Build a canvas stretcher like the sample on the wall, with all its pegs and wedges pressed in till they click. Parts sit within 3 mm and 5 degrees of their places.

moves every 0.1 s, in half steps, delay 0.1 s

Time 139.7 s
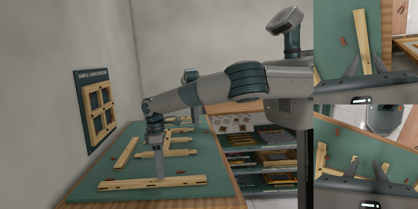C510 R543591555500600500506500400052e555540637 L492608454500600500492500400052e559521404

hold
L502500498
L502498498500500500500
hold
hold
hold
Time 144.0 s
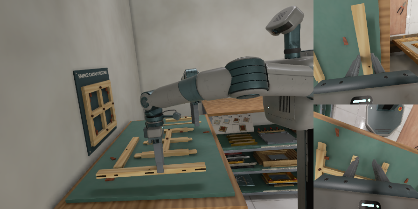C510 R543591555500600500506500400052e555540637 L492602454500600500491500400039e559519403

hold
B500499498
B501497491
B503494480
B504491469
B505489460
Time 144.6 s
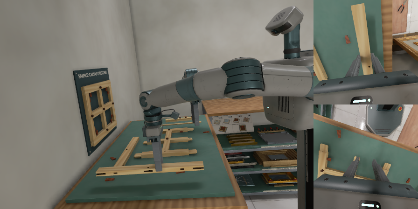C510 R545591561500600500502500400052e561540645 L490602462500600501487501401039e552519411

B506486452
B507483443
B507481436
B507479430
B508478425
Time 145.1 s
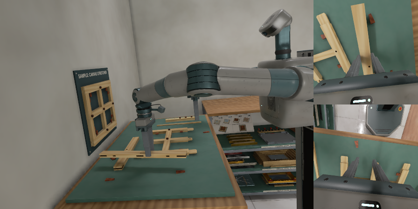C510 R552591588500600500484500401052e581540666 L480602502501600500469500405039e534519437

B509477422
B509477420
B508476420
B508476421
B508477423
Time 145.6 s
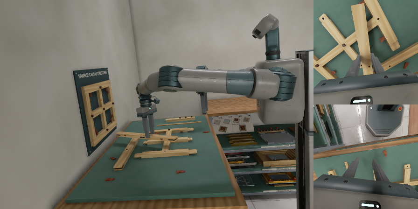C510 R573591629500600500456500410052e624540695 L480602567501600500443500418039e513519489

B508479426
B508480431
B507482438
B506484445
B505486453
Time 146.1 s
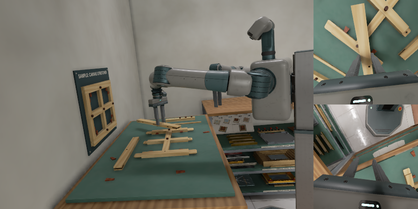C510 R603591659500600500434500425052e670540709 L496602624500600499423500436039e508519541

B505489463
B504492473
B502495483
B501498492
hold
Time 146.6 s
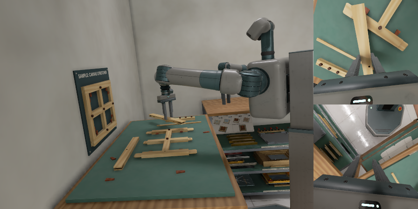C510 R621591671500600500425500434052e693540711 L510602650500600499416500446039e510519566

hold
hold
hold
hold
hold
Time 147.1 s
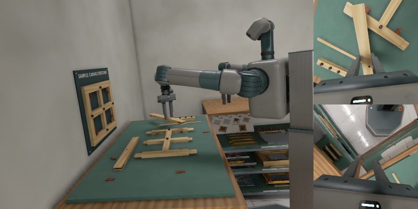C510 R621591670500600500425500434052e693540711 L510602650500600500415500447039e510519566

hold
L532498501500470500500
L565498507500438500500
L597502510500410500500e525468530
L611508511500398500500e531462537
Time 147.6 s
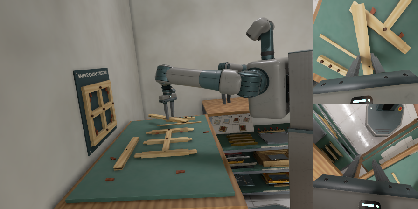C510 R620591670500600500425500434052e693540711 L514602650500600500424500435039e511518567

L611516511500398500500
L597522510500408500500
L573524506500430500500
L542524502502460500500
L518520498
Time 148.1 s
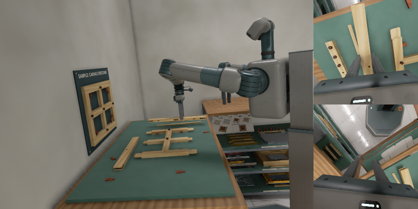C510 R621591670500600500425500434052e693540711 L536606653500600500484500401039e518512575

L506514497
L500506498500498500500
hold
hold
hold
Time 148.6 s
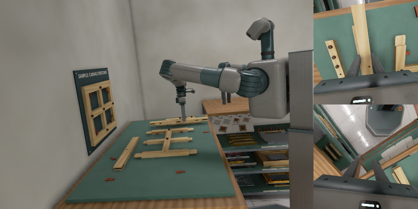C510 R621591670500600500425500434052e693540711 L537609653500600500489500401039e518513575

hold
L501514494
L501530492
L501536494
L500528498
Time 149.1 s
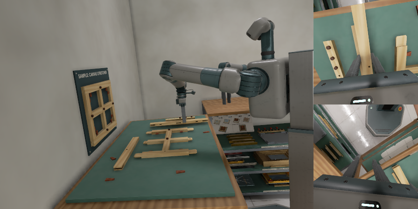C510 R621591670500600500425500434052e693540711 L537613653500600500489500401039e517515576

L500516504
L501506506
hold
hold
hold
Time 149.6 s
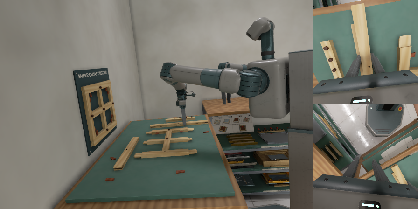C510 R621591670500600500425500434052e693540711 L537615654500600500489500401039e518516577

L500500500500500500513
hold
hold
hold
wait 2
L500466496
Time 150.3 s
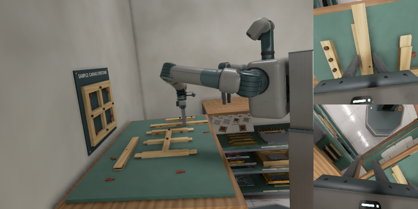C510 R621591670500600500425500434052e693540711 L537615654500600500489500401052e518517577

L502440502502500500474
L514428523
L530438548
L549456576
L559470599
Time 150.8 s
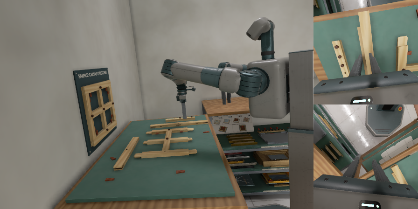C510 R621591670500600500425500434052e693540711 L541604661500600500489500401026e522512581

L566486611
L566500611
L558512593
L546520572
L528522544
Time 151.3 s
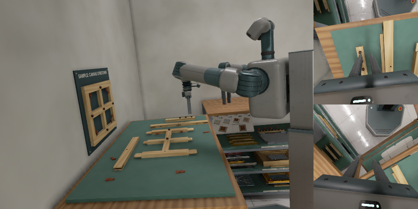C510 R621591671500600500425500434052e693540711 L552604681500600500489500401026e537517597

L512522519
L502516504
L500512498
hold
hold
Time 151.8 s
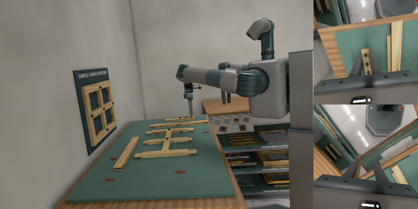C510 R620591670500600500425500434052e692540711 L555608685500600500489500401026e542522602

L502498498
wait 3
L502504496
L502510496
L502518496
L500520496
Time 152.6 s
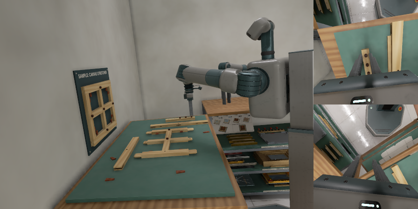C510 R621591670500600500425500434052e692540711 L555609685500600500489500401026e542522602

hold
hold
hold
L502500496500500500474
hold
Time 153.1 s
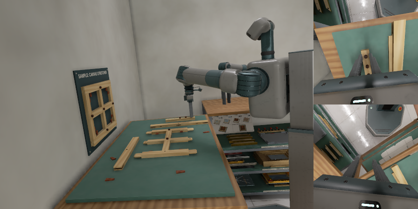C510 R621591670500600500425500434052e692540711 L555612685500600500489500401026e542524602

hold
hold
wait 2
L500454498
L499414492
L487400465
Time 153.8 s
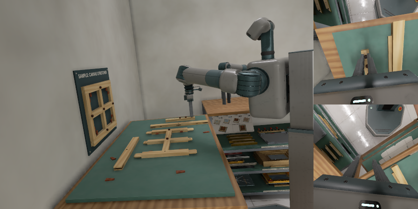C510 R621591670500600500425500434052e692540711 L555609685500600500489500401011e542524602

L476418428e451430444
L460448389
L450470362
L445484346
L444490340
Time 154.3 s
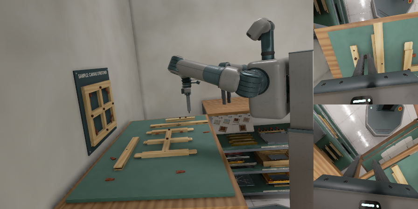C510 R621591670500600500425500434052e692540711 L548596667499600501489501401011e530509589

L446492340
L446494338
L444496338
L444496338e442484358
L442496338e450488356
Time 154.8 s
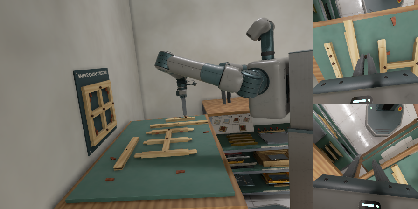C510 R621591670500600500425500434052e693540711 L537594635500600501489501401011e513501560

L444496338
L444498340
L444500340
L444500340
L444502340e490522334
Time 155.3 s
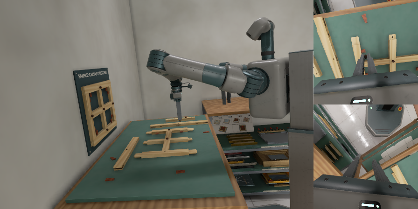C510 R621591670500600500425500434052e693540711 L525594602500600501489501401011e503500527

L444502340e502526333
L444502342
L446504342e517562326
L446506342e527578327
L444506340
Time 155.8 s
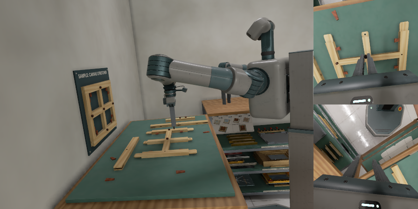C510 R620591670500600500425500434052e693540711 L513594570500600501489501401011e503507490

L444506340
L444506340
L447510346
L455518367
L465526395
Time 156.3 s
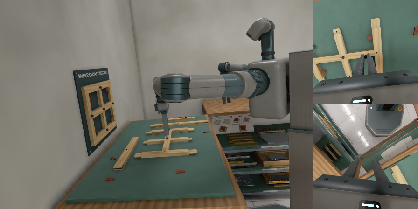C510 R620591670500600500425500434052e693540711 L501596538501600501489502401011e515526455

L476526436
L489524469
L497516490
L500510498
hold
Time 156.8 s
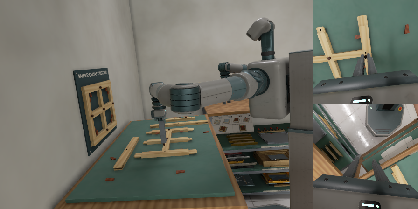C510 R620591670500600500425500434052e693540711 L497602527500600500489500401011e522535445

hold
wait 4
L504498502
hold
L504498502
hold
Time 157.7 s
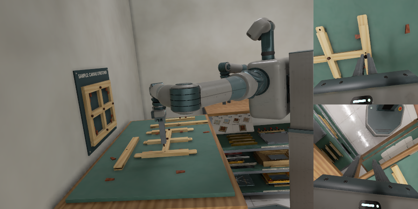C510 R620591670500600500425500434052e693540711 L497602527500600500489500401011e522534445

hold
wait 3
L502512500
L504524500
L504532500
L504530500
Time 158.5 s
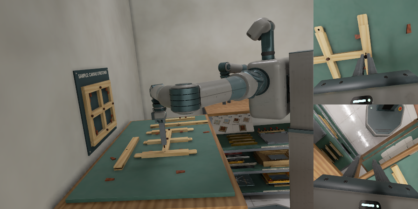C510 R620591670500600500425500434052e693540711 L498605527500600500489500401011e521535445

L502522500
L502516500
L502510500
L502506500
L502502500
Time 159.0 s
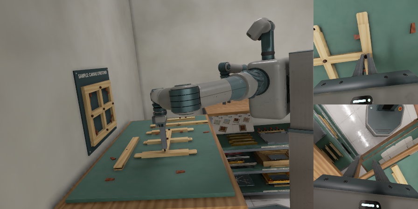C510 R620591670500600500425500434052e693540711 L498609527500600500489500401011e521535446

hold
hold
L502508500
L502518500
L502524500
L502528500
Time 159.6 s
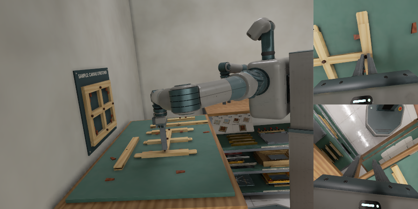C510 R620591670500600500425500434052e693540711 L498611527500600500489500401011e521536446

L502528500
L502532498500500500500
hold
hold
hold
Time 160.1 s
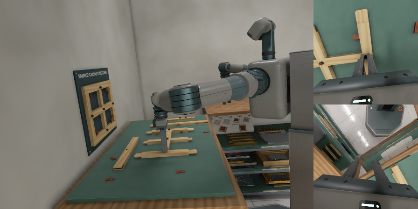C510 R621591670500600500425500434052e692540711 L498613527499600500489500401012e521536446

L502508500
L502498500
L502496500
L502496500500500500514
hold
hold
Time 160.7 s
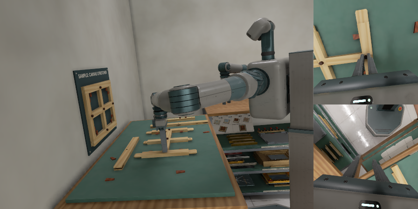C510 R620591670500600500425500434052e693540711 L497613527500600500489500401025e521536446

hold
hold
hold
L502476500
L498456496500500500507
L476444478500502500500
